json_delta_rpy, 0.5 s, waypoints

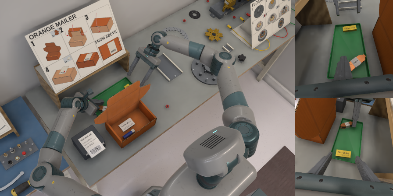R 688 -262 77, -6 59 -81, 99 11 0, 84. L 703 -44 29, 10 -66 -74, -99 -15 0, 0. Base. Camera 40 347 1360, 34 -39 -86, -64 -76 9

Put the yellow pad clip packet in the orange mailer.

{"right": {"position": {"x": 0.1, "y": 0.0, "z": -0.1}}, "left": {"position": {"x": -12.5, "y": 20.3, "z": 27.3}, "rotation": {"roll": 2.1, "pitch": 0.0, "yaw": -10.2}, "grip": 0.28}, "base": {"forward": 0.1, "left": 0.1, "turn_left": 0.0}}
